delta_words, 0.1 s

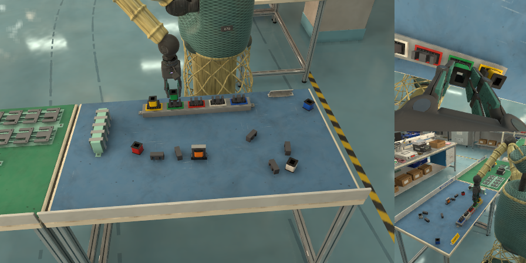R -142 909 1196, 0 100 -1, -100 0 -6, 36. Base. Camera 1027, -3 70 71, 100 4 0

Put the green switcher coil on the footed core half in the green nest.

R right 1 down 1 tipaway 0 close 5 B500500500
